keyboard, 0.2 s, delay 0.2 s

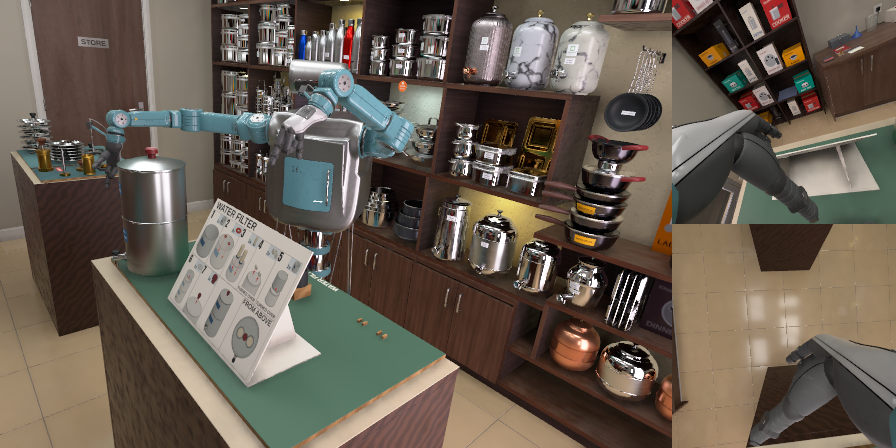R -826 438 1558, -12 60 -79, 1 79 61, 71, tips 15 -12 123, 15 105 124, 6 44 74. L -106 218 1067, -24 97 10, 46 3 89, 72, tips 15 12 123, 15 -106 124, 6 -44 75. Base. Camera 632, 2 34 94, 100 -7 0

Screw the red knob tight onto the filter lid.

R> f14 x1 L> f14
